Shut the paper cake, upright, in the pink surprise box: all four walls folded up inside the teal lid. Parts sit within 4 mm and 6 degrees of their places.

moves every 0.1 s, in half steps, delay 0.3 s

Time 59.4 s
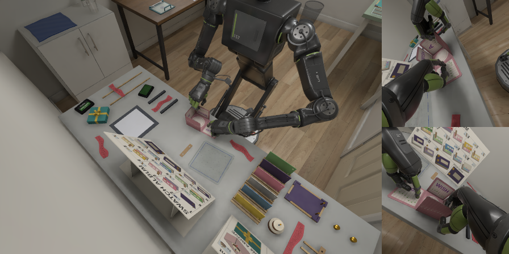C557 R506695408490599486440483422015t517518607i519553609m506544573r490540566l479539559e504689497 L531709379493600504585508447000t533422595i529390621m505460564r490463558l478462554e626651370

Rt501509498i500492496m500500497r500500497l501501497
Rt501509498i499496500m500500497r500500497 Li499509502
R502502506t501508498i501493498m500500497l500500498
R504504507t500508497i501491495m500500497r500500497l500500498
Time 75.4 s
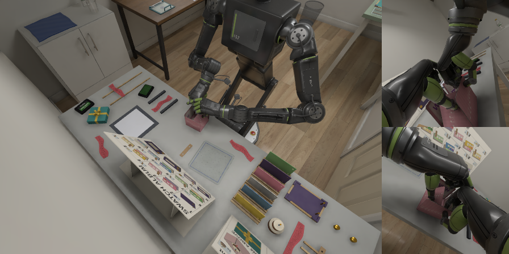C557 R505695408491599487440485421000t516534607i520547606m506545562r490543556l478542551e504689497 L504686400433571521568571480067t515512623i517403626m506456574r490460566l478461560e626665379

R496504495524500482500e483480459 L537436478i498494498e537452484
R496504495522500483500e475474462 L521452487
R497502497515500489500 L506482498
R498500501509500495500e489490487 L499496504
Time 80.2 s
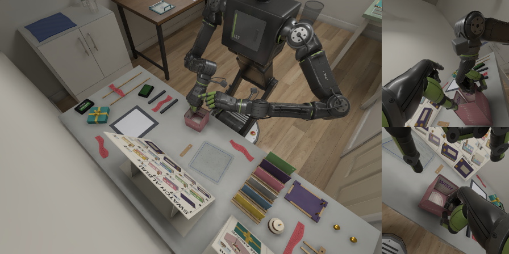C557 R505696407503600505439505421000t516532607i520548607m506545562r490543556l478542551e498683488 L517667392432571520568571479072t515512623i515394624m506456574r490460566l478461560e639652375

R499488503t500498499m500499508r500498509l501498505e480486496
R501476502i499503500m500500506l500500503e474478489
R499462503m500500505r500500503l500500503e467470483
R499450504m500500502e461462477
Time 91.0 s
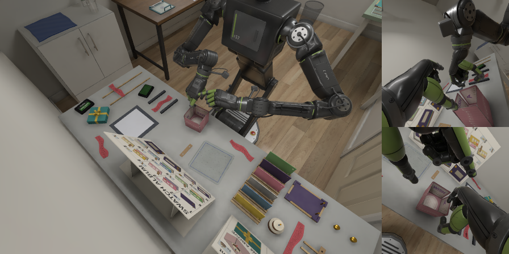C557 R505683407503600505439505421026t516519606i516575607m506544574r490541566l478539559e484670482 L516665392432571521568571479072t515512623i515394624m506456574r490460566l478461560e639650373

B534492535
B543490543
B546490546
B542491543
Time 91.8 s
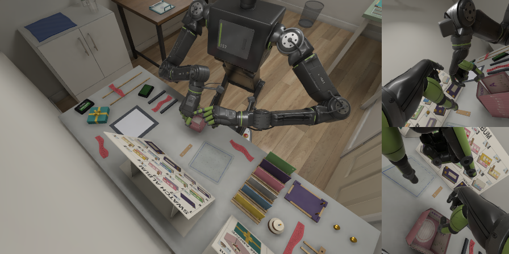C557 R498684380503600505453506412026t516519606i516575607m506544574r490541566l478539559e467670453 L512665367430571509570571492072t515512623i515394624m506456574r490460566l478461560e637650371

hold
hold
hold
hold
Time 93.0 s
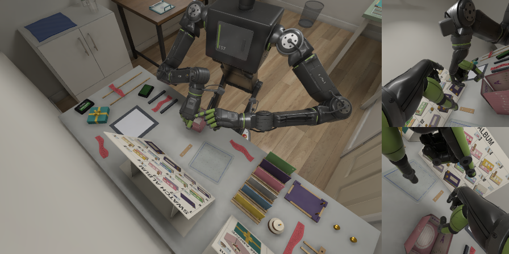C557 R499683377502600505456505410026t516519606i516575607m506544574r490541566l478539559e464670447 L514665365430571507570571493072t515512623i515394624m506456574r490460566l478461560e637650370

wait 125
Rt501499502i500502503m500500501
Rt501495509i500509511m499501513r500499505l501499501
Rt502485516i501520517m498515536r499503529l502497517
Rt501475514i503525512m498547546r497529551l499511540
Rt500477507i505519504m499558534r497556548l493545546
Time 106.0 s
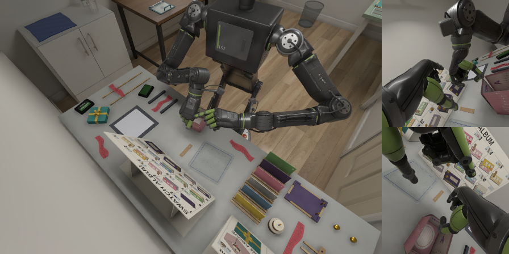C557 R499683377502600505456505410026t516518607i516575608m506543574r490541566l478539559e464670447 L513665365430571507570571493072t515512623i515394624m506456574r490460566l478461560e637650370

Rt499485501i504508500m500545513r498561524l492566524
Rt498494499i502503500m500519501r501534504l492551502
Rt498497499m500508500r500516498l500521494
Rr500507499l501507496
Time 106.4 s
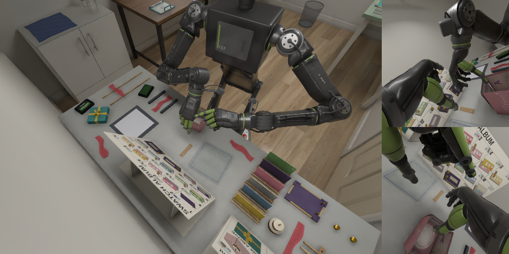C557 R499683377502600505456505410084t518494624i519603624m504584624r487567618l477552602e464670447 L513665365430571507570571493072t515512623i515394624m506456574r490460566l478461560e637650370

Rt499499500m500502500
hold
hold
R493472505500504500500t500503501i500498501m500498500r500497500l500499501e482474486 L514498482498492498500t500483502i500511502
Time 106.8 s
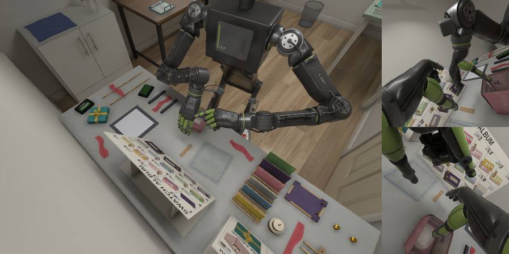C557 R499683377502600505456505410096t515488623i521606624m504606625r487605622l472601604e464670447 L513665365430571507570571493072t515512623i515394624m506456574r490460566l478461560e637650370

R481444508498508500500e461446478 L533498458496484496500
R457428513494514503500m500498500e440426487 L549498436495478494500t500485501i500515501
R434430520493520505500e426420506 L558500425495474493500t500490500i500511500
R410450524487524506500e416424538 L561500419493472493500t500495500i500510500
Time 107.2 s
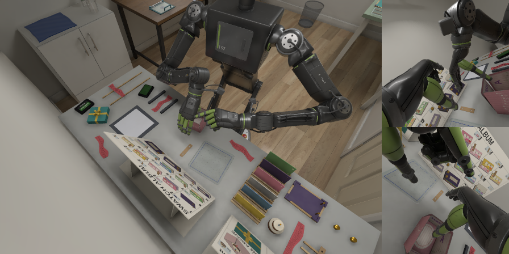C557 R498681377502600505455505411096t515488623i521606624m504606625r487606622l472604602e463668446 L515665364430571505571570494066t515508624i515397625m506456574r490460566l478461560e638649371

R398474528483524506500e421446565 L561500419491472493500t500496500i500504500
R393490530481524508500e439476579 L561500419493470493500t500500499i500499500
R393496530479524510500e453494584 L561500419495470493500t500490499i500508499m500500499r500500499l501500499
R393498528479524510500 L561500417497472490500t500499500i500502500m500501500r499500500l501500500
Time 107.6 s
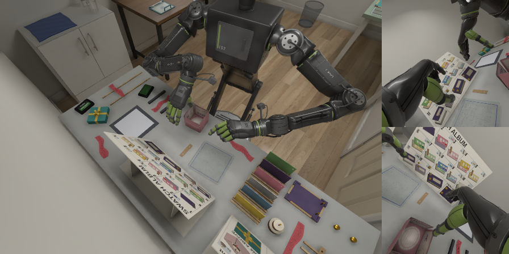C557 R485667380499600498443498418096t515490624i521603625m504604625r487604622l472603603e448652448 L527665347434574490574567504041t515491625i515414626m506456574r490460566l478461560e647641374

R393498528479522508500 L561500415499472488500t501488499i501513499m500500499r500500499l501500499
R392500526481522508500 L561498415503474488500t500504500i500498500m500500501r500500501l500500501
R391500529483524508500 L563496414507474487500t500504500
R390500527487524506500 L562498412512476484500
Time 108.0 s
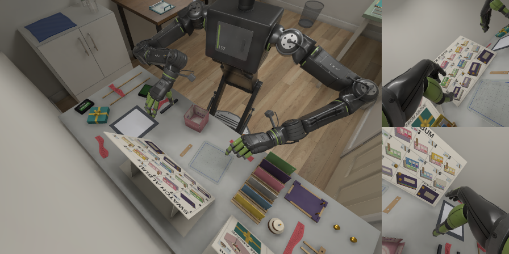C557 R462666386491598484430482431096t515490624i521603625m504604625r487604622l472603603e436649466 L540666328442577474576563518032t515485624i515420625m506457574r490460566l479461559e653633376

R392500526492522503500 L562496412516476482500
R392498524498520498500 L560494413520476482500l500500499e480496480
R390498525501520494500 L560494411522476481500r500500499e471498473
R388498525503520494500 L558496413522478481500
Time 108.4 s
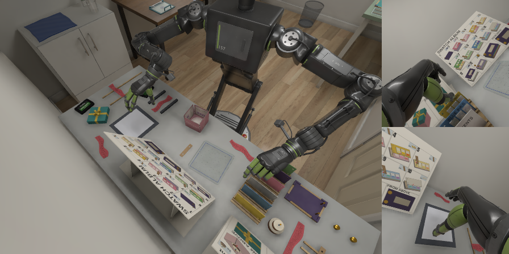C557 R438666391482595474421470446096t515490624i521603625m504604625r487604622l472603603e432648483 L554667309456584468577553535035t515488624i515419625m506457575r490460567l479461560e653629376

R390498525507520491500 L557504417522478481500
R390496525509518489500 L550512424520476482500
R390496525509518489500 L543526433522476481500
R390500523507520491500 L531544452522476479500
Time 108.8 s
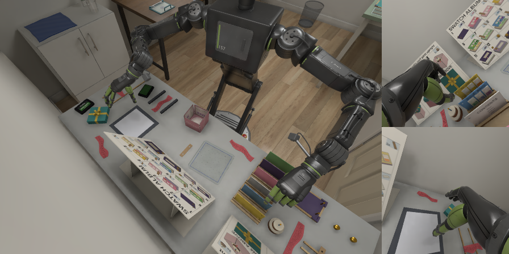C557 R414667396482596477413473458096t515490624i521603625m504604625r487604622l472603603e430644491 L567667290473593477575535556037t515489624i515418625m506457575r490460566l478461559e647629370

R392506522509520491500 L519558470520478480500
R398524522511522489500 L508556483516482484500
R411548518511524487500 L503542490511486489500
R437578513511524489500e508510449 L502522496505492493500
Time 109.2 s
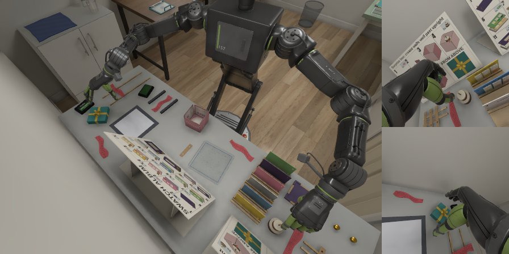C557 R390667401487598486406484470096t515490624i521603625m504604625r487604622l472603603e429641490 L577673275489599490567515572037t515489624i515418625m506457575r490460566l478461559e636630363

R463594508509522491500e510516450
R482582504507518493500 L502498504500500498500
R492562501506512495500
R498532500
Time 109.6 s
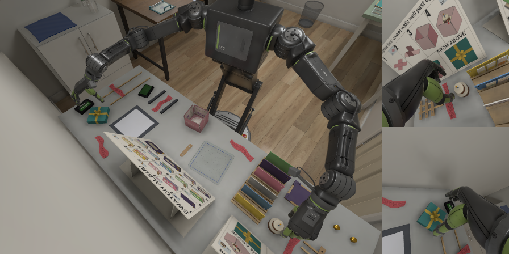C557 R371677405496600495401495485096t515490624i521603625m504604625r487604622l472603603e430641481 L579683273499600499560502580037t515489624i515418625m506457575r490460566l478461559e628632359

R502510502 L500496502
R502500502500500500500
hold
hold
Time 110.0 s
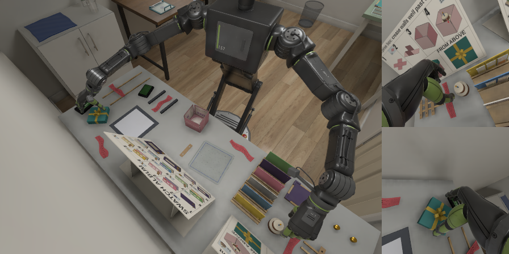C557 R369691406500600500400500495096t515490624i521603625m504604625r487604622l472603603e432644475 L579683273500600499560501580037t515489624i515418625m506457575r490460566l478461559e628632359

R502510504t500498499i500503499m500503500r500503500l500502499 L497516508
R503524508 L497536512
R503538508m500502500 L499552510
R500544504 L499554506
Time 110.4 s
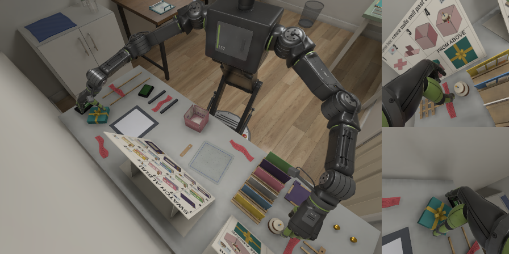C557 R369691406500600500400500495096t515490624i521603625m504604625r487604622l472603603e432644474 L579683273499600499560501580037t515489624i515418625m506457575r490460566l478461559e628632359

R500544502t500499500 L498550504
R500534502 L502542502e490510501
R500522502 L500528502
R502512502 L500514502
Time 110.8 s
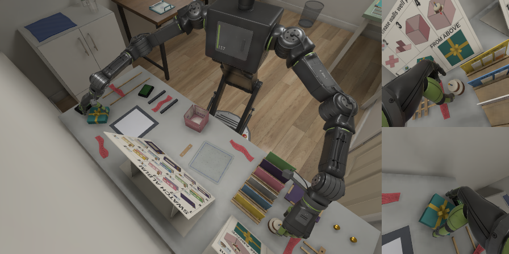C557 R369699407500600500400500495096t515488623i521606624m504606625r487607622l472605602e433647475 L578693274499600499560501580037t515489624i515418625m506457575r490460566l478461559e628636360

R502504504 L500506504
hold
R500500502
hold
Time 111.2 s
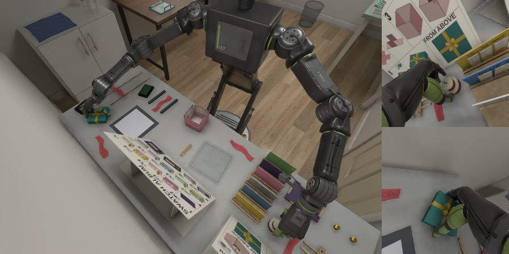C557 R369705406500600500400500495096t515487623i521606624m504606625r487607622l472605602e434650474 L578700274499600499560501580037t515489624i515418625m506457575r490460566l478461559e626638360

hold
hold
Rt500501500
Ri501499500 L500496502
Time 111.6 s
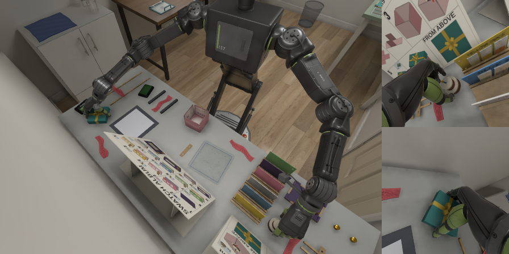C557 R369705406500600500400500495096t515487623i521606624m504606625r487607622l472605602e434650474 L579700274499600499560501580037t515489624i515418625m506457575r490460566l478461559e626638360

hold
L500496502
hold
Rt500502501
Ri500502499
Rt500503501
Rt500504501
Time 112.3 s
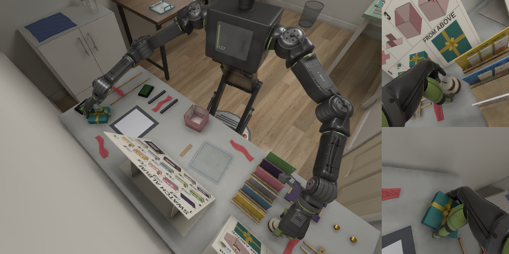C557 R369705406500600500400500495096t515486622i522604625m504606625r487607622l472605602e434650474 L579700274499600499560501580037t515489624i515418625m506457575r490460566l478461559e626638360

Rt500503501i499500500m500495500r500495500l500496502 Lt500495500i500505500
Rt500502501
Rm500495500 Lt500495500i500505500
Rt500502501m500495500r500496500 Lt500496500i500505500
Rm500495500r500496500 Lt500496500i500505500
Rm500495500r500496500l500504498 Lt500496500i500505500
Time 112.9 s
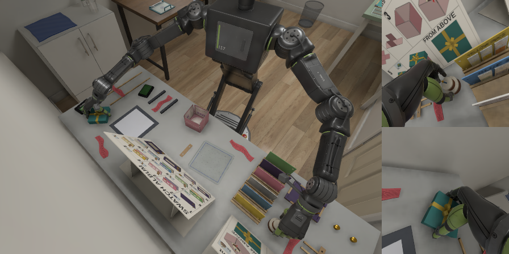C557 R369705406500600500400500495096t515486622i521604625m504602625r487602622l472601604e434650474 L579700274499600499560501580030t515485624i515422625m506457575r490460566l478461559e626638360

Rt500504501m500499500r500497500 Lt500496500i500505500
Rt500511503i500496501m500499500 Lt500496500i500505500
Rt500518504i500492502m500497500r500498500 Lt500496500i500505500
Rt500521505i500490503m500494501r500498500l500499501 Lt499500500i500501500
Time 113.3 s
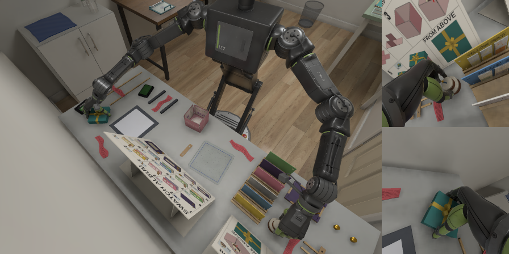C557 R369705406500600500400500495096t515485622i521604625m504598625r487598622l472603603e434650474 L579700274499600499560501580023t515480624i515428625m506457575r490460566l478461559e626638360

Rr500497500 Lt500493499i501507498m500500498r500500499
Ri500492502m500495500 Lt501486497i502514496m500500497r500500497l501500497
Ri500493502l500499501 Lt502481495i502518495m500500497
Rm500494500l500499501 Li502516495m500500497r500500497
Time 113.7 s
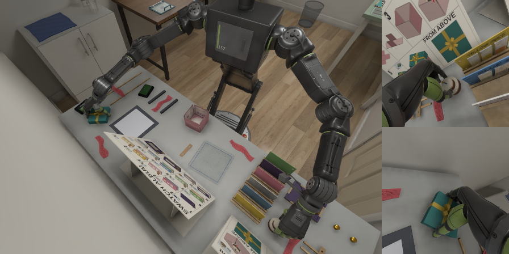C557 R369705406500600500400500495096t515488623i521601626m504598626r487598622l472604602e434650474 L579700274499600499560501580021t515479625i515430626m506457575r490460566l478461559e626638360

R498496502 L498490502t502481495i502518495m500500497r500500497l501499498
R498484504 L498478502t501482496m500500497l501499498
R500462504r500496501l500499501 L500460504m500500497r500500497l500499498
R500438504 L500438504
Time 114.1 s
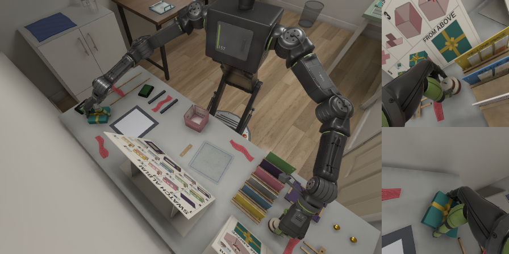C557 R369704406500600500400500495096t515488623i521601626m504598625r487598621l472602604e434650474 L579700274499600499560501580018t515477624i516432625m506456571r490460562l479461556e626638360

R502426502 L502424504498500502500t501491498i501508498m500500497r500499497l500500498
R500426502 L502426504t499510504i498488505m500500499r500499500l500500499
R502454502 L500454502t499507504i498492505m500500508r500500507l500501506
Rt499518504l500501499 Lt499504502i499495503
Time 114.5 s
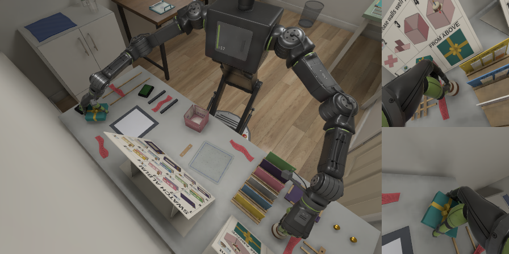C557 R369695407500600500400500495096t515489623i521601626m504598626r487598622l472600605e433647475 L578690274499600499560502580000t516461621i518448621m506456567r490460559l479460554e628635360

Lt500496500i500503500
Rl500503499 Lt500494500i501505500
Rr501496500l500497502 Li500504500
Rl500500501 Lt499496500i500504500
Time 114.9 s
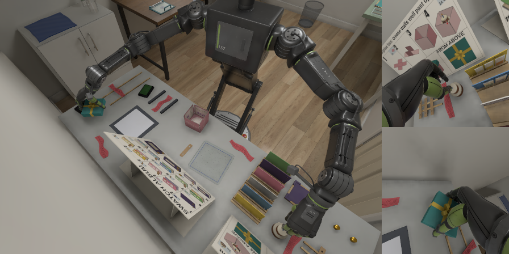C557 R369688407500600500400500495096t515489623i521601626m504598626r487598622l472600604e432644475 L579683274499600498560502580003t515467624i516441626m507457574r490460565l479461559e630632360

Rl500502499 L502496502t500509500i499493500
Rl500499501 L507496493t500522500i499477500
L513496486t500526500i499473500
Rt498518504r500495501l500499500 L514498484
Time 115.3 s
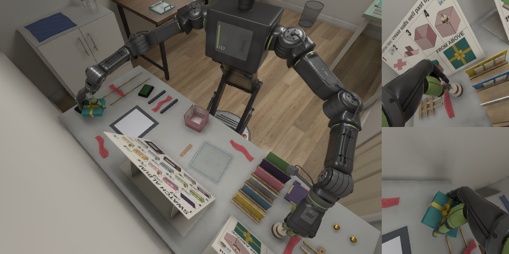C557 R369688406500600500400500495096t515489623i521601626m504598626r488598621l472599605e432644475 L579683274499600498560502580000t515461624i516446626m506456575r490460566l478461559e630632360

L513500486
Rl500503499 L507506493500500500500
Rt499518504r501496501l500497502 L502512500
Ri499494502l500498501 L500520502
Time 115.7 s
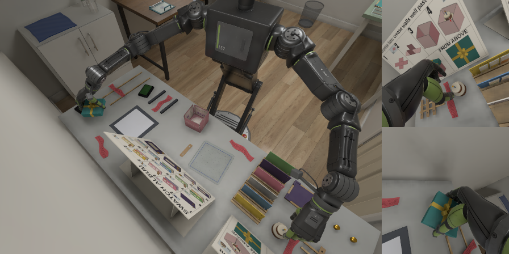C557 R369688406500600500400500495096t515489623i521601626m504598626r487598622l472599605e432644475 L581683271499600498560502580035t515487624i515419626m506456575r490460566l478461559e628632359

Rl500501499 L500524502
Rl500498501 L500526502
L500526502
L500530504
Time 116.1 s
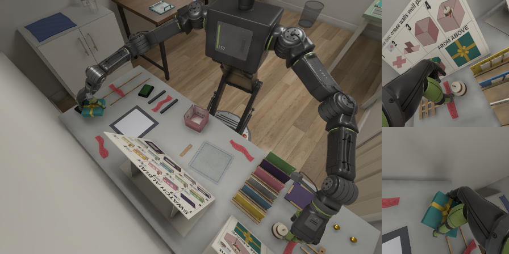C557 R369688406500600500400500495096t514489623i520601626m504598626r488598622l472597606e432644475 L582686270499600499560502580037t515489624i515418626m506456575r490460566l478461559e626633359

L500534504
L500534502
L500532502
L500524502
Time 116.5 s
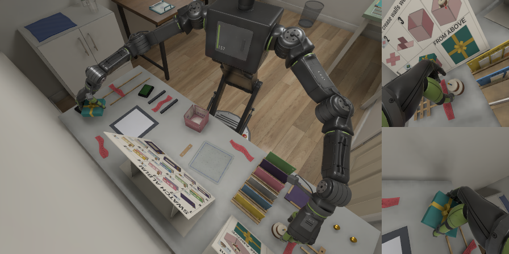C557 R369688406500600500400500495095t514489623i520601626m504599626r488598622l472596607e432644475 L582693270499600499560502580037t515489624i515418626m506456575r490460566l478461559e625636359

L500514504
L500506504
hold
hold
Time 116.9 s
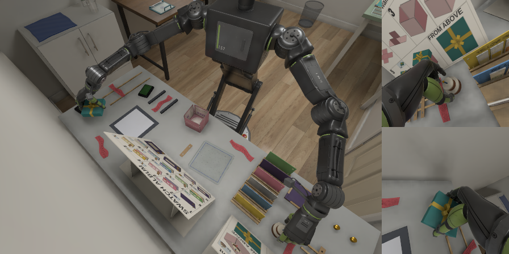C557 R369688406500600500400500495095t514489623i520601626m504599626r488598622l472596607e432644475 L581700270499600499560502580037t515489624i515418626m506456575r490460566l478461559e623639359

L500500502t500497500i500502500
L500502502t500494500i500505500
hold
Lt500496500i500505500
Rt500516504m501492500r500496501 Lt500496500i500505500
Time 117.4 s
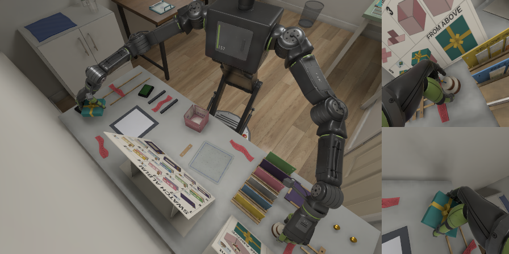C557 R369688406500600500400500495095t514489623i520601626m504599626r488598622l472596607e432644475 L582701270499600498560502580036t515488624i515418626m506456575r490460566l478461559e622640359

Li500505500
Lt500496500i500506500
Lt500496500i500506500
Lt500496500i500506500
